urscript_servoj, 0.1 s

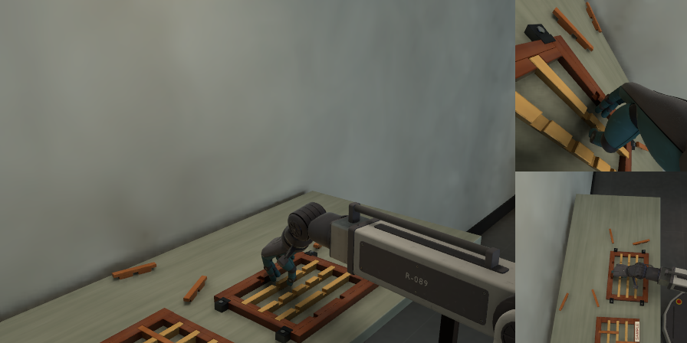R joints 8 88 37 -12 -49 -10, 675 -114 26, 1 -31 -95, 100 2 1, 30, tips 15 25 122, 24 70 123, 6 70 123, -9 31 77, -18 31 69. Torso joints 554. Base. Camera -145 821 687, 66 -69 -30, -72 -69 0
servoj([0.1318, 1.5437, 0.037, -0.2098, -0.8550, -0.1736])
rq_move(172)
set_thumb([0.015, 0.025, 0.122])
set_index([0.024, 0.070, 0.123])
set_middle([0.006, 0.070, 0.123])
set_ring([-0.009, 0.031, 0.077])
set_little([-0.018, 0.031, 0.069])
set_torso([0.554])
set_base([0.000, 0.000, 0.0000])

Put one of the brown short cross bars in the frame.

servoj([0.1319, 1.5802, 0.037, -0.2035, -0.8905, -0.1837])
set_ring([-0.009, 0.032, 0.077])
set_little([-0.018, 0.032, 0.070])
